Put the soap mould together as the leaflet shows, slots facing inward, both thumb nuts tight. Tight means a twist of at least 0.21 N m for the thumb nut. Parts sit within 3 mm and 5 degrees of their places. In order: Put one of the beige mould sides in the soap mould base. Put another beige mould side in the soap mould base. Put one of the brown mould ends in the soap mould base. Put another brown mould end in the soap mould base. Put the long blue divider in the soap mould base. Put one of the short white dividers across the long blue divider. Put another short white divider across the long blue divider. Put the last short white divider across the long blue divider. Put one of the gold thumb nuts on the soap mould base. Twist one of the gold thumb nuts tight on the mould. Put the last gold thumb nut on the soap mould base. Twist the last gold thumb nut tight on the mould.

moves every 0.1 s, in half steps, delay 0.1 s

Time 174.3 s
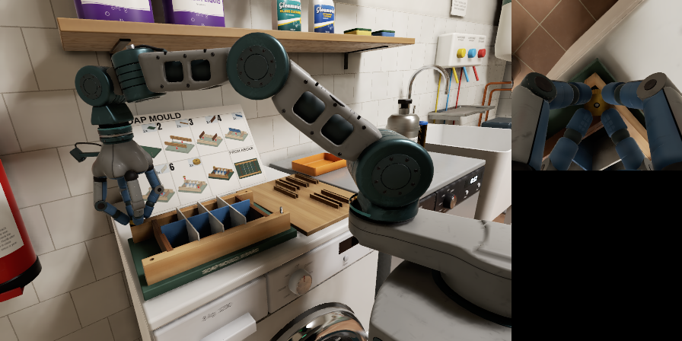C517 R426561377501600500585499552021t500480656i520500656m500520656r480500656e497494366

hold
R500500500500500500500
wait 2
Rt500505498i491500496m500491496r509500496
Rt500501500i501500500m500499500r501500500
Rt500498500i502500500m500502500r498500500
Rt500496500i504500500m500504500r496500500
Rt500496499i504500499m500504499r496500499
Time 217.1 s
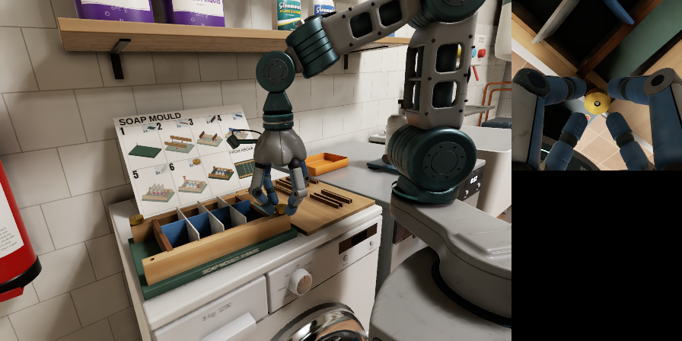C517 R504561379500600500580500559037t500472657i528500657m500528657r472500657e572471372

R500500500500384500500
R500500500500384500500
R500500500500382500500
R500500500500382500500
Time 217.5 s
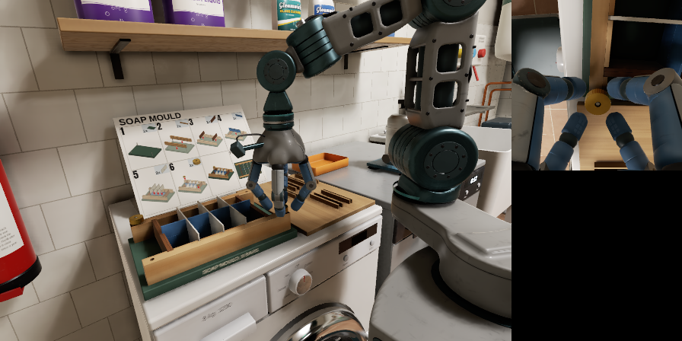C517 R504561379500600500507500600037t500472657i528500657m500528657r472500657e572471372

R500500500500384500500
R500500500500384500500
R500500500500384500500
R500500500500384500500
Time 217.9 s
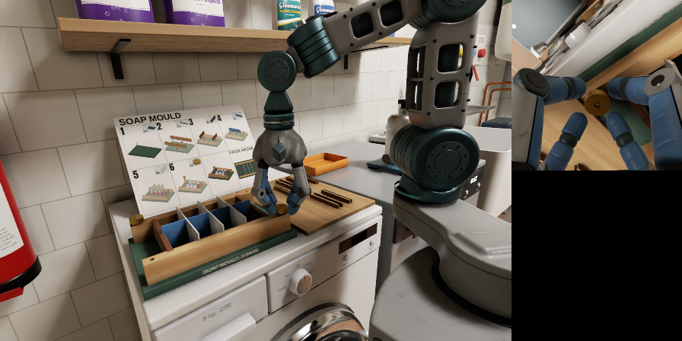C517 R504561379499600500428500569037t500472657i528500657m500528657r472500657e572471373

R500500500502384500500
R500500500502382500500
R500500500500382500500
R500500500500384498500
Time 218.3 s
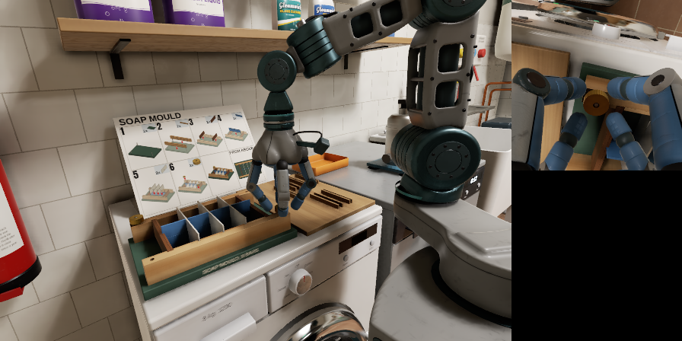C517 R504561379499600500401499489037t500472657i528500657m500528657r472500657e572471373

R500500500502384500500
R500500500500384500500
R500500500500384500500
R500500500500384500500
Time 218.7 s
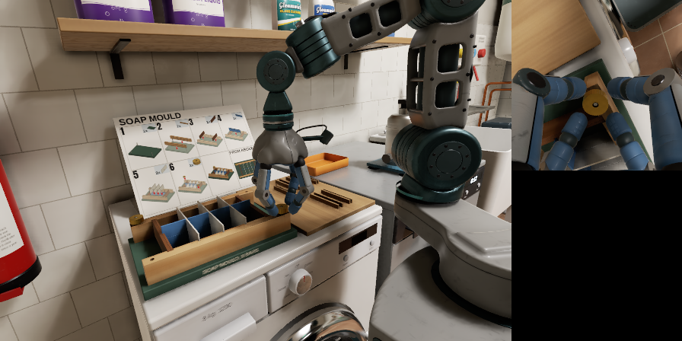C517 R504561379500600499454499411037t500472657i528500657m500528657r472500657e572471373

R500500500502382500500
R500500500502382500500
R500500500500384500500
R500502500500384500500
